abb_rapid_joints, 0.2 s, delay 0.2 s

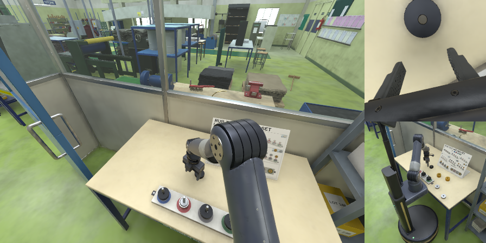R joints -37 48 85 0 48 59, 439 290 60, -1 0 -100, -37 -93 1, 70. Torso joints 534. Base. Camera 22 187 753, 74 29 -61, 37 -93 0
MoveAbsJ [-37.2,48.2,84.5,0.5,47.9,58.6], vmax, fine, tool0;
g_MoveTo 69.8;
Set_torso [533.6];
Set_base [0.0,0.0,0.0];

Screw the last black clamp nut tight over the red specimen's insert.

MoveAbsJ [-31.4,51.7,80.5,0.3,47.9,32.1], vmax, fine, tool0;
Set_base [0.0,-0.1,0.0];
